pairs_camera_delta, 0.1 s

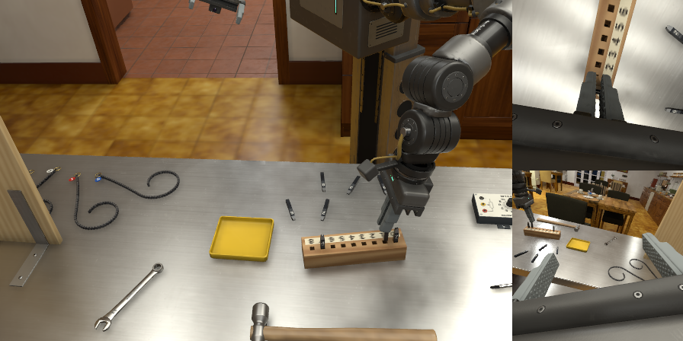R -101 -398 1235, -3 69 -72, -95 -25 -20, 110. L 240 97 919, -17 77 62, -4 -63 77, 7. Camera 771, -9 -77 -63

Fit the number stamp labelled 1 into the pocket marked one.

R: position x=+0 y=+0 z=+0 | L: position x=+0 y=+4 z=+3 rotation rx=+0.0 ry=-0.1 rz=+0.0 grip=-7
